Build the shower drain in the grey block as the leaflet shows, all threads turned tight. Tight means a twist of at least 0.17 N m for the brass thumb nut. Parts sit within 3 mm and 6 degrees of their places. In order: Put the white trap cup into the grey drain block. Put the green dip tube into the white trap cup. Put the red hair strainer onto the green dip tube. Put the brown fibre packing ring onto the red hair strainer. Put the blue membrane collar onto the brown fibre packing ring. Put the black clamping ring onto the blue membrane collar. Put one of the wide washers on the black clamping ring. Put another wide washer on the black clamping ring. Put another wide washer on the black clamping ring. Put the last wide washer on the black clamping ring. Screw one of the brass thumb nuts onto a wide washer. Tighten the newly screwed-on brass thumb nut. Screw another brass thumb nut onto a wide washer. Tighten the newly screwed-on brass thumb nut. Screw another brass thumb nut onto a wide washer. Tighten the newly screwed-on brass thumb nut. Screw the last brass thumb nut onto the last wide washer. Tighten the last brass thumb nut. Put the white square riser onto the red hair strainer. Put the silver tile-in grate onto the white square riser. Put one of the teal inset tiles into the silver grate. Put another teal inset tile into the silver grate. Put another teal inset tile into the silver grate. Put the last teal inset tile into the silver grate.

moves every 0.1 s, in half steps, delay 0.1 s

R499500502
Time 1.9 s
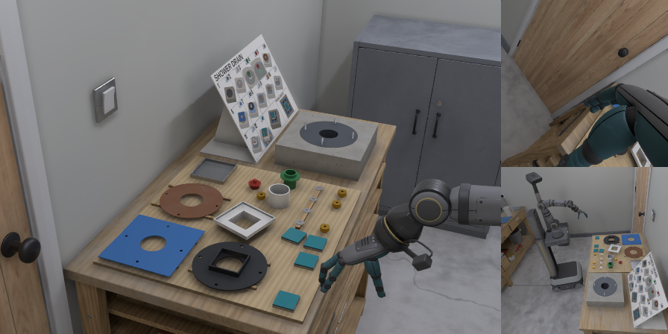C530 R547684458500600500401500516081t513490603i518589604m503590605e646632429

B501498500
B503492498
B505485496
B508477495
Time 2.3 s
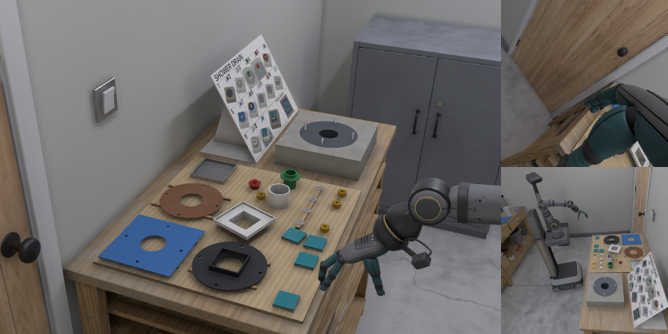C530 R547684460500600500401500517081t513490603i518589604m503590605e646632430

B511470494
B514463492
B516456490
B517450488
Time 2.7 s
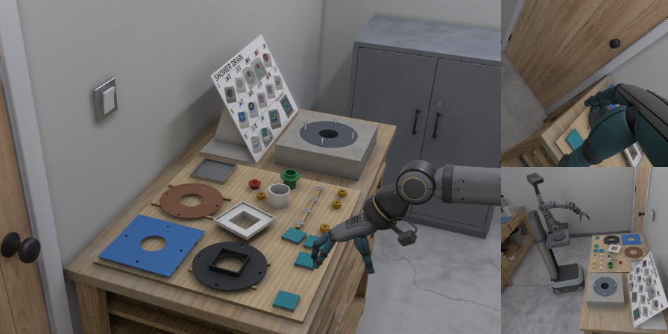C530 R545684477500600500402500519081t513490603i518589604m503590605e644632443

B519446488
B520442487
B522438486
B523435485
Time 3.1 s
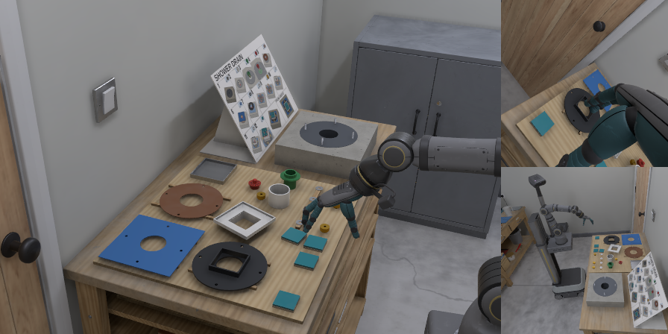C530 R543684506500600500403500523081t513490603i518589604m503590605e640632467

B523433485
B523433485
B523433485
B523434485
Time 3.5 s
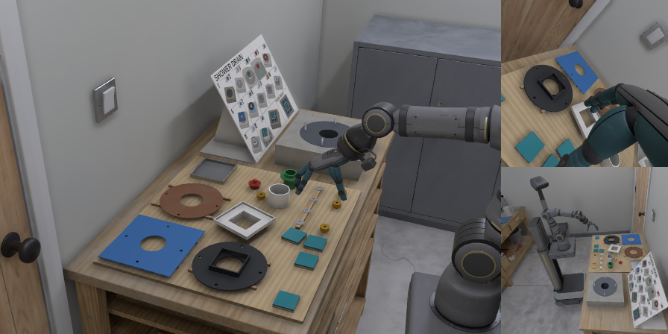C530 R541684541500600500404500527081t513490603i518589604m503590605e637632497

B523436486
B522439486
B520442487
B519447488
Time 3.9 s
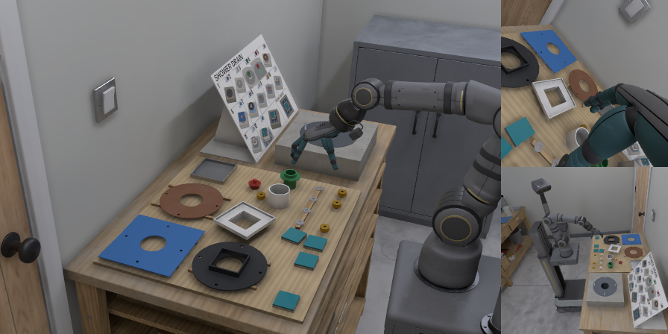C530 R541684570500600500405500531081t513490603i518589604m503590605e635632526

B517452489
B515458490
B513464492
B511471494
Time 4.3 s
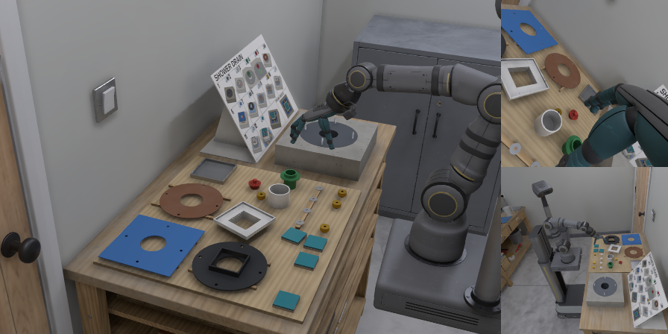C530 R542684598500600500406500534081t513490603i518589604m503590605e635632549

B508478495
B505486497
B502493499
hold
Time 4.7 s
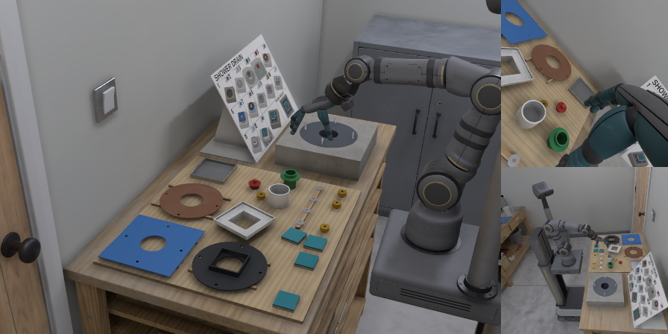C530 R543684609500600500406500535081t513490603i518589604m503590605e634632560

hold
hold
hold
R491512500t500501501i500499501m500498500
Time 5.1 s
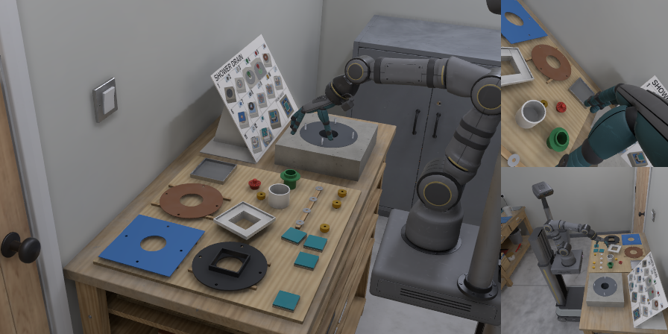C530 R543684608500600500406500535081t513490603i518589604m503590605e635632560

R480528496t500505501i500495501m500495500
R462554492t500504501i500495501
R448576488t500507501i500496500m500495500
R437594485i500500499m500495500
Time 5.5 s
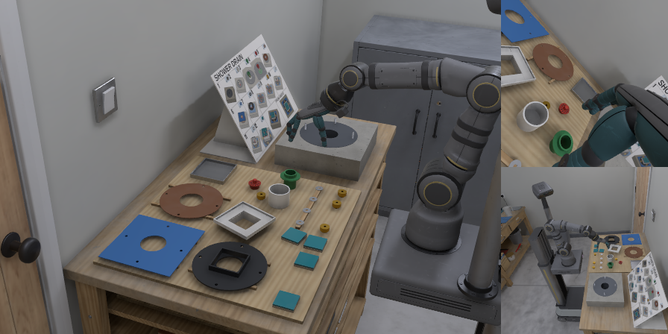C530 R539690607500600500406500535077t513494604i518581607m503585605e632631561

R432604486i500502499
R432602486500502500500t500501500i500503498
R437596485i500503498
R449578487i500505498
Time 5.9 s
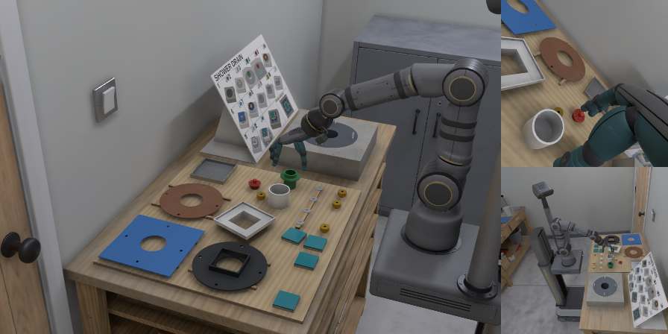C530 R528707605501600500407501536069t513498605i517579607m503581605e620630566

R463556490t500507501i500504499m500498500
R478530495t499500500i500506498m500499500
Rt500499500i500503499
Rm500501500
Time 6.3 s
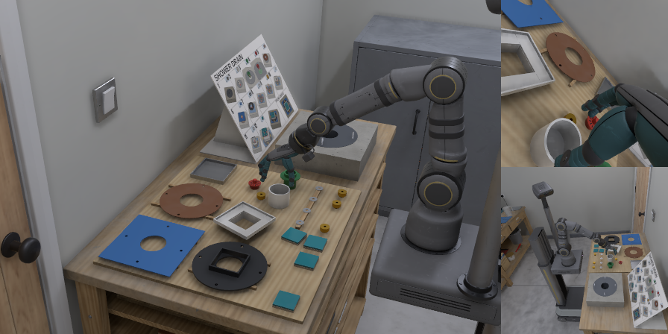C530 R522716603501600500407500536067t513501605i517581607m503580605e610630570

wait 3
Rt500503500i500505499m500498500
R501500503t500516501i500497501m500494500
Rt501528499i500487502m500490500
Rt500495499i501504499m500502500
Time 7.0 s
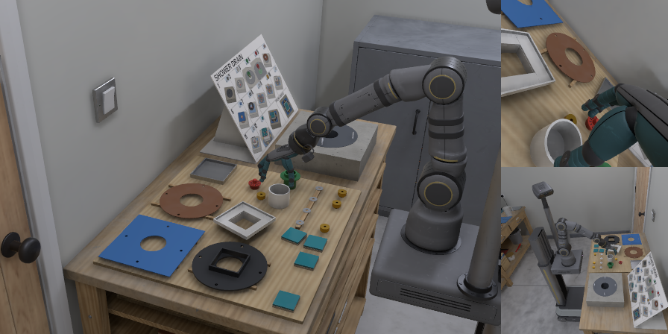C530 R522716603500600500407500536065t513503605i517581607m504579605e610630570

R499500502i501506498
hold
Rt500492499i500502498
Ri500499499
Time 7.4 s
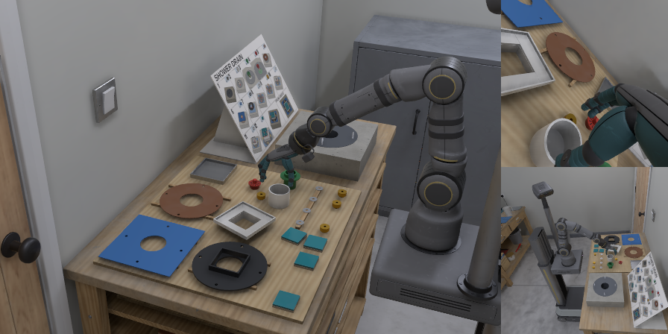C530 R522716603500600500407500536067t513501605i518581606m503580605e610630570

R502506501
R506512501
R508522501
R508530501
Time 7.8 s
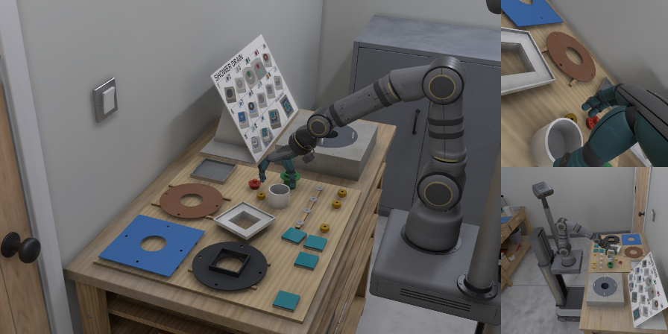C530 R522717603500600500407500536070t513498604i518580605m503580605e610630570

R504530500
R502526501
hold
hold
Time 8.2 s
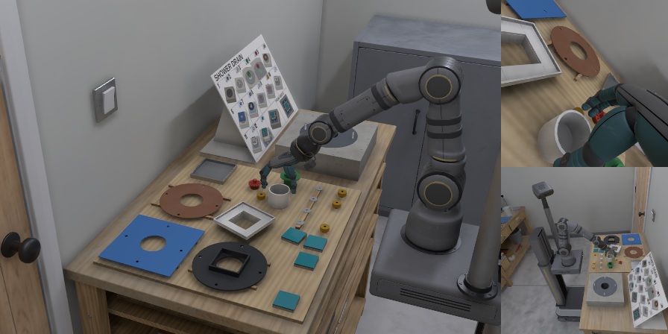C530 R523722603500600500407500536070t513498604i518580605m503580605e608630571

hold
R500500500
hold
Rt500503500i500497500m500497500
Rt500505500i500495500m500495500
Rt500505500i500495500m500495500
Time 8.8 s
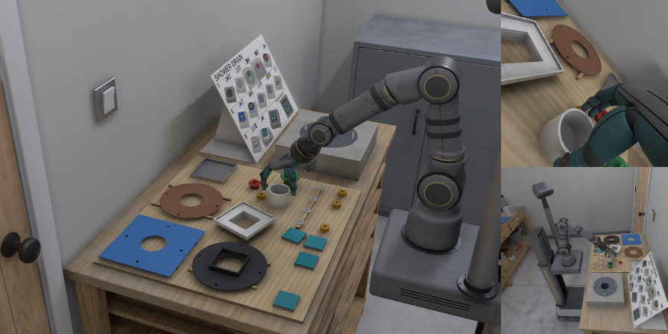C530 R523723603500600500407500536067t513499605i518579605m503579605e607631571

Rt500505500i500495500m500495500
Rt500505500i500495500m500495500
Rt500505500i500495500m500495500
Rt500505500i500495500m500495500
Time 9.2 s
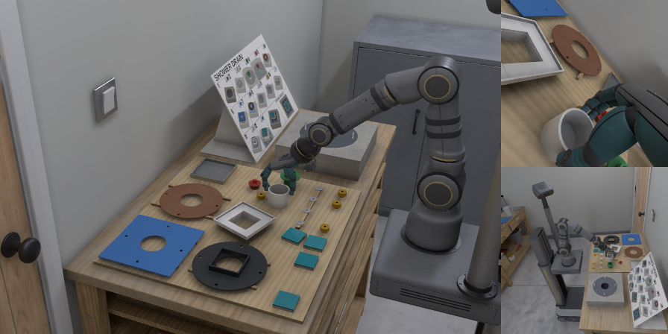C530 R523723603500600500407500536055t513505604i518573605m504573605e607631571

Rt500501500i500499500m500499500
Rt500506500i500497500m500499500
Rt500512500i500494500m500498500
Rt500516499i499491499m500496499
Ri499491500
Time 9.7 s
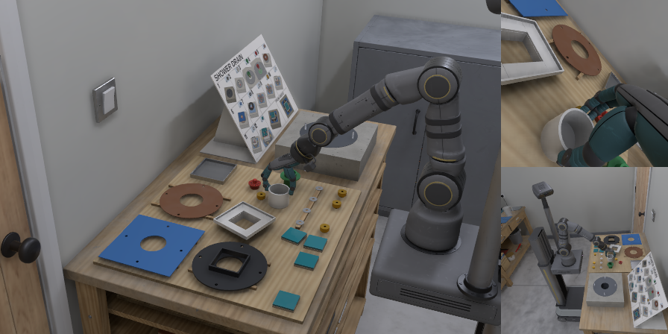C530 R523723603500600500407500536053t513506605i518572605m503572605e607631571

Rt501514499i499490500m500494499
hold
hold
R499494502i500490499
R499490502
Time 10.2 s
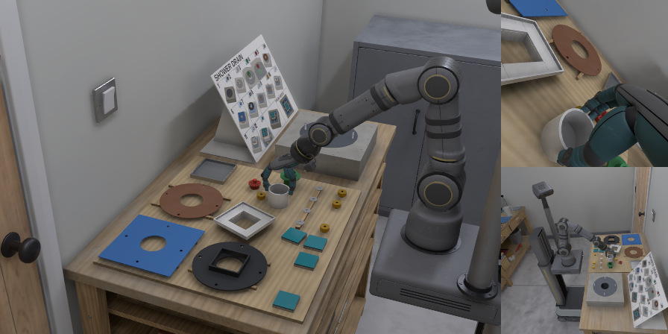C530 R523723603500600500407500536052t513507605i518571606m503571605e607631571

R499480502
R499472502
R499458502
R502444505
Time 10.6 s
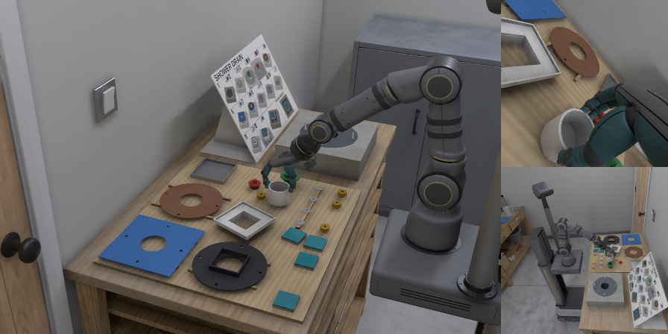C530 R523720603500600500407500536052t513507605i518571605m503571605e609630571

R510434517
R521430537
R536438563
R548450586
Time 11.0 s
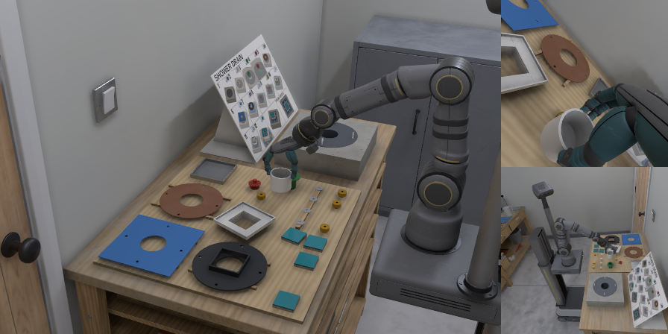C530 R524710605500600500407500536052t513507605i518571605m503571605e614630569

R556466603
R561476611
R563482615
R563484615
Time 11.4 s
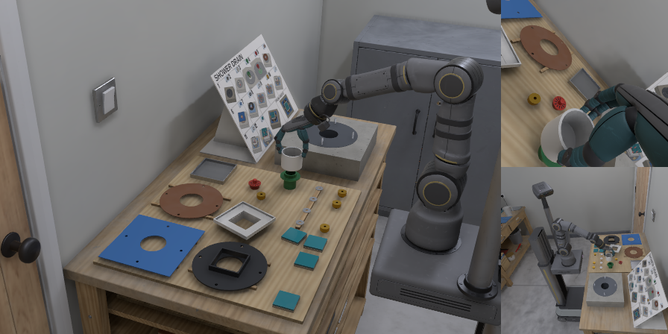C530 R533703621500600500407500536052t513507605i518571605m503571605e617630569

R563484615
R564484613
R563484615
R563484615500502500500
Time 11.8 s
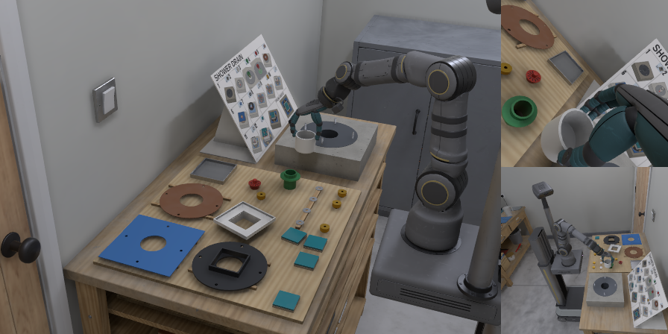C530 R544700641500600500407500536052t513507605i518571605m503571605e613630574

R563484615
R564486613
R563492610
R559502604
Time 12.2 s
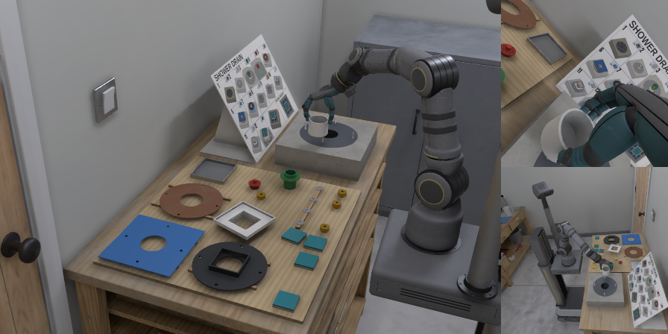C530 R554697659500600499407500537052t513507605i518571605m503571605e606633583

R549522587
R535538565
R521548537
R508546517
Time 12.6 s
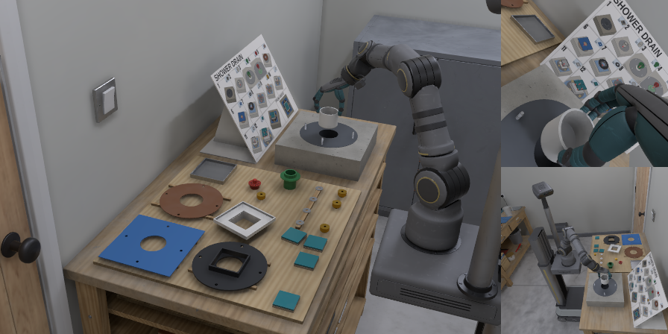C530 R564700677500600499407500537052t513507605i518571605m503571605e602638595

R502532505
hold
hold
hold
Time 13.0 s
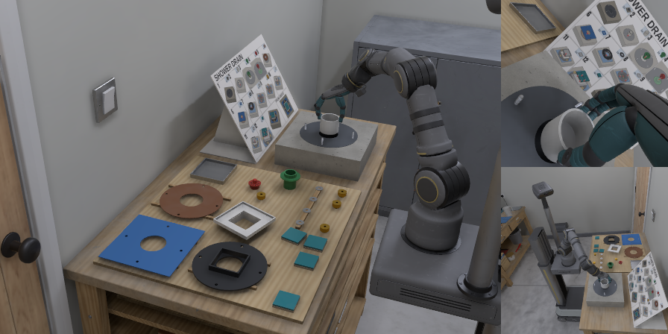C530 R565706679500600500407500537052t513507605i518571605m503571605e601640598

hold
hold
hold
R499498497
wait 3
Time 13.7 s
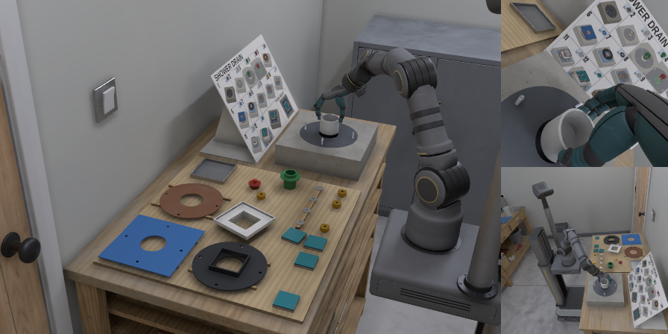C530 R565706679500600500407500537052t513507605i518571605m503571605e601640597

R498502499
R498504499
R499506497
R498510499
R498514499
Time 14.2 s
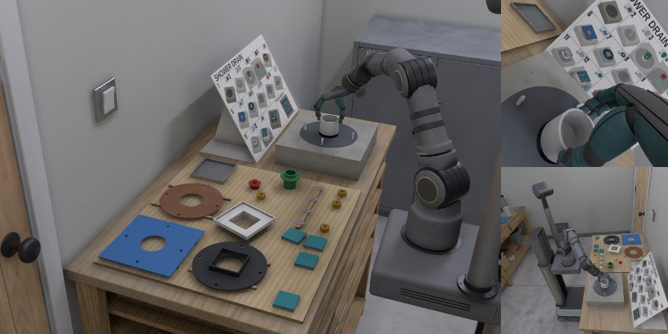C530 R565706679500600500407500537052t513507605i518571605m503571605e601640597

R500518500
R500526500
R500532500
R498536499
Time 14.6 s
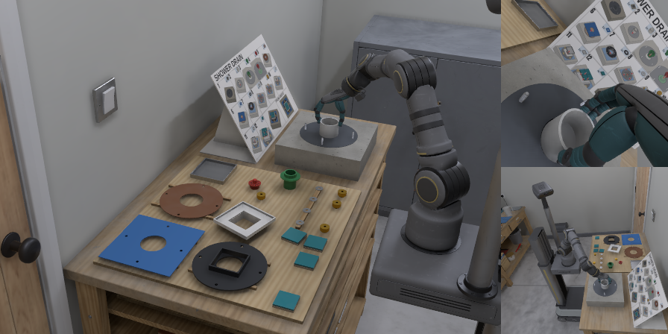C530 R565710679500600500407500537052t513507605i518571605m503571605e601640598

R500534500
R500526500
R499516502
hold
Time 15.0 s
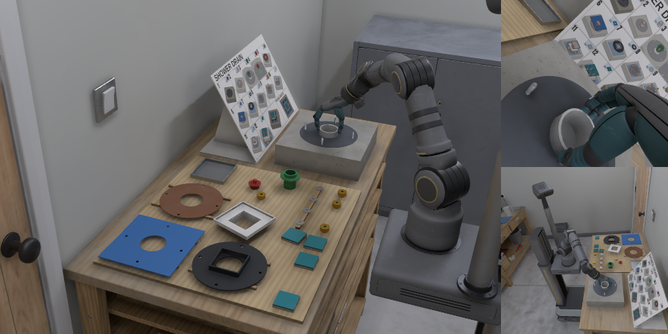C530 R565715679500600500407500537052t513507605i518571605m503571605e600641599

hold
hold
Rt501511500i499493500m501496500
Rt500504500i500498500m500499500
Rt500499500i500501500m500501500
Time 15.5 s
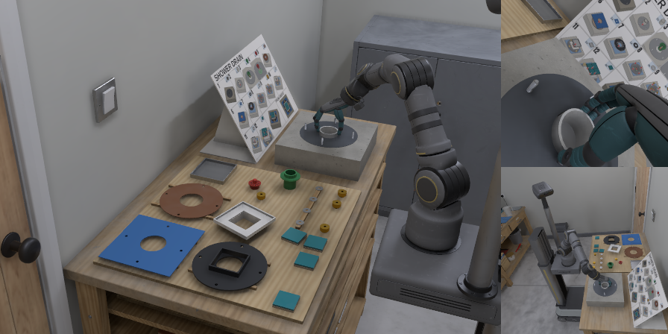C530 R565716679500600500407500537052t513507605i518571605m503571605e600641600

Rt500499500i500501500m500501500
Rt500498500i500502500m500502500
Rt500498500i500502500m500503500
Rt500496500i500505500m500505500
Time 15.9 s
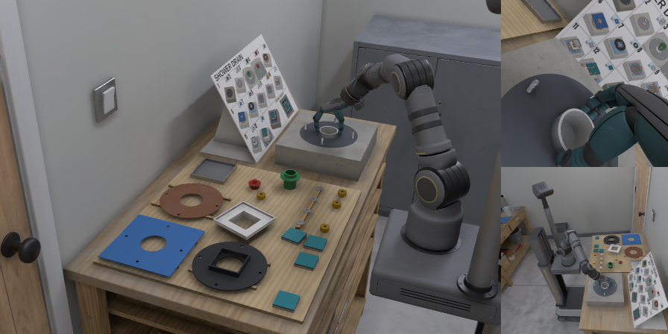C530 R565716679500600500407500537057t513504605i518573605m503573605e600641600

Rt500497500
hold
hold
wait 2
R500490500t500504500i500495500m500495500
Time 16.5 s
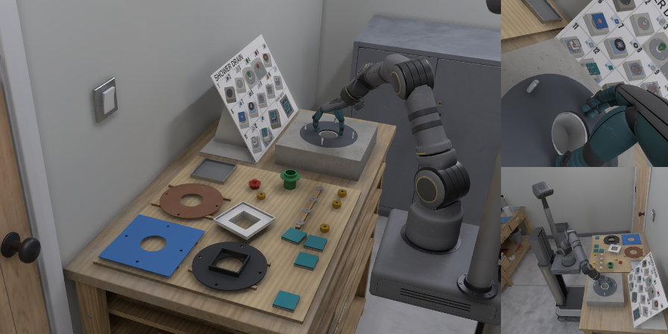C530 R565716679500600500407500537064t513501605i518578605m503577605e600641600

R499480497
R495470491500498500500t500504500i500495500m500495500
R486468481500496500500t500504500i500495500m500495500
R473470458500490500500t500504500m500496500
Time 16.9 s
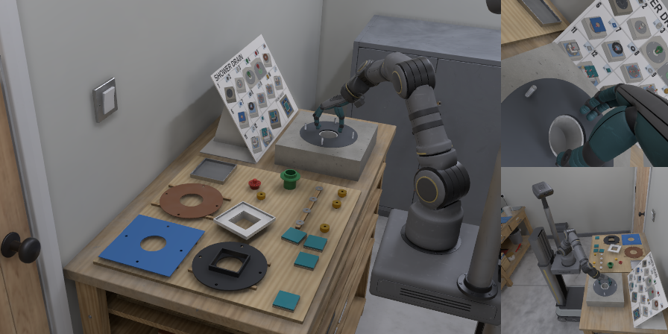C530 R565713678500600500407500536055t513505605i518572605m503572605e601641599

R457478433500484500500t500504500i500497500
R443486410500478500500t500501500i500499500m500499500
R435492398500472500500t500504500i500496500m500498500
R432496392500468500500t500501500i500499500m500499500
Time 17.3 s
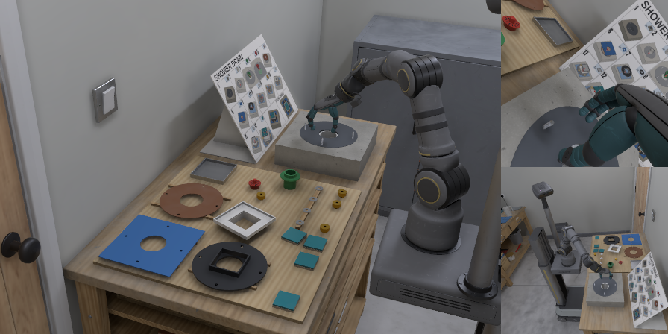C530 R557709666500600500404500527049t513508605i518569605m503569605e602637592

R432498390500466500500t500503500i500498500m500498500
R432500392500464500500t499500500i500501500m500501500
R432500390498464499500m500501500
R432502392498466499500
